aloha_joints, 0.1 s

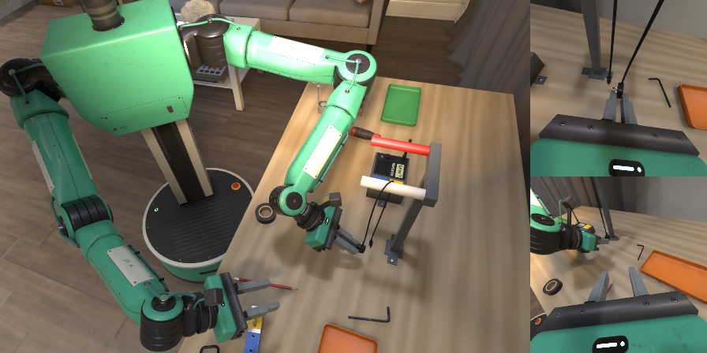R joints 61 -9 -33 46 -98 74 -66, 731 187 934, -7 89 -45, 100 8 0, 38. L joints 81 54 -102 104 -151 90 112, 657 422 849, 50 62 -60, 78 -63 -1, 9. Torso joints 576. Camera 955 174 1588, -62 12 -78, 29 95 -9
[1.410, 0.934, -1.779, 1.816, -2.643, 1.576, 1.950, 0.08, 1.071, -0.156, -0.570, 0.804, -1.713, 1.292, -1.155, 0.34, 0.576]

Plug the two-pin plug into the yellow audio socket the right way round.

[1.454, 1.047, -1.822, 1.933, -2.648, 1.415, 1.794, 0.00, 1.046, -0.163, -0.592, 0.855, -1.738, 1.266, -1.112, 0.34, 0.577]
